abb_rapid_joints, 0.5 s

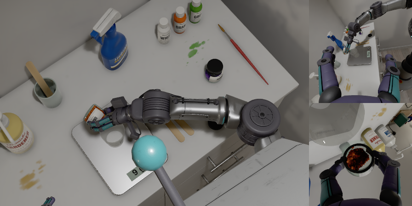R joints 85 28 97 80 -97 -37 -51, 492 -6 125, 53 65 -55, -40 76 51, 42, tips 0 -29 96, 8 23 97, -8 25 97. L joints 149 76 61 108 -23 -62 17, 292 170 318, 23 -89 -39, -90 -4 -43, 83, tips 0 50 96, 8 -49 97, -8 -49 97. Torso joints 305. Camera 99 83 1211, 30 -19 -94, -60 -80 -2
T_ROB_R: MoveAbsJ [84.6,27.9,96.9,79.9,-96.9,-36.6,-50.7], vmax, fine, tool0;
T_ROB_R: g_MoveTo 42.1;
T_ROB_R: Set_thumb [0.0,-29.2,96.1];
T_ROB_R: Set_index [7.6,23.5,96.6];
T_ROB_R: Set_middle [-7.6,25.0,96.8];
T_ROB_L: MoveAbsJ [149.0,75.8,61.1,107.6,-22.7,-62.2,16.7], vmax, fine, tool0;
T_ROB_L: g_MoveTo 83.2;
T_ROB_L: Set_thumb [0.0,50.0,96.0];
T_ROB_L: Set_index [7.6,-49.4,96.7];
T_ROB_L: Set_middle [-7.6,-49.4,96.7];
Set_torso [304.7];

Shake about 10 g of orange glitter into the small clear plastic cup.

T_ROB_R: MoveAbsJ [83.1,29.6,96.2,82.2,-98.6,-30.1,-54.4], vmax, fine, tool0;
T_ROB_R: g_MoveTo 27.2;
T_ROB_R: Set_thumb [0.0,-13.2,93.8];
T_ROB_R: Set_index [7.6,12.2,94.6];
T_ROB_R: Set_middle [-7.6,11.6,94.6];
